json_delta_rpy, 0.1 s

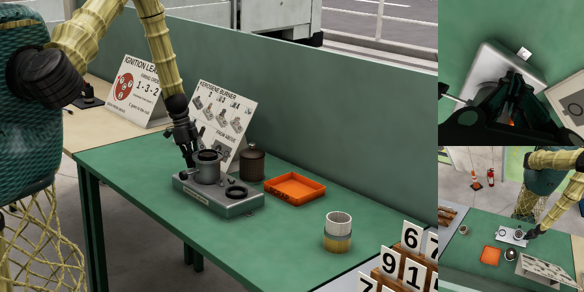R 643 -190 83, 4 -30 -95, 99 11 1, 2. Base. Camera -748 -1468 909, 71 59 -37, 64 -77 0

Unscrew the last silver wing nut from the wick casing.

{"arm": {"position": {"x": -0.5, "y": -0.8, "z": 2.0}, "grip": 0.00}}
